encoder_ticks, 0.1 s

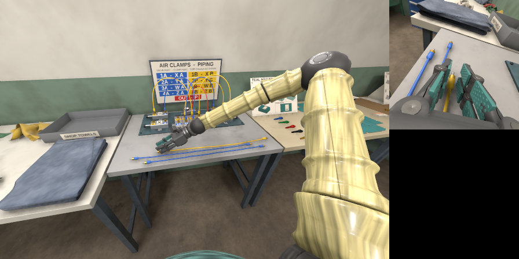R joints 129 39 34 117 30 -23 64, 683 -22 38, 10 87 -48, 99 -12 0, 21. Torso joints 443. Base. Head -18 34. Camera 135 -28 509, 78 -26 -57, -32 -95 0
3512,2490,2438,3374,2390,1783,2771,21,443,0,0,2048,1839,2440

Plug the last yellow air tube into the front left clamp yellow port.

3497,2490,2446,3372,2392,1792,2761,21,443,0,0,2048,1840,2440
